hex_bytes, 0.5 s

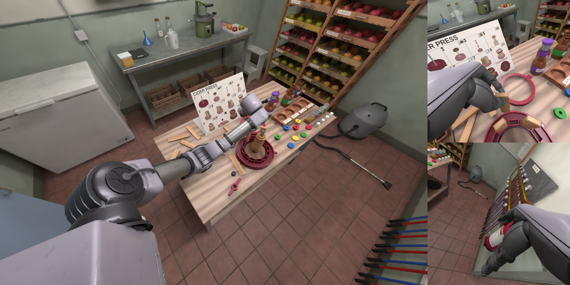R 427 287 -374, 0 100 0, 91 0 42, 96, tips 15 -12 123, 26 105 124, 5 106 125, -16 106 122, -40 102 103. L 217 575 595, 43 90 4, 34 -12 -93, 0, tips 14 -36 124, 21 -57 126, 5 -44 63, -12 -43 56, -28 -40 51. Base. Head 65 54. Camera 789, 0 81 59, 100 0 0

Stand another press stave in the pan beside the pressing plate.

80080080080080080000080080080080080080080080080080080080080080080083E97E8E98057FD7F2FFF800800800800800800800800800800800800800800800800800800800800
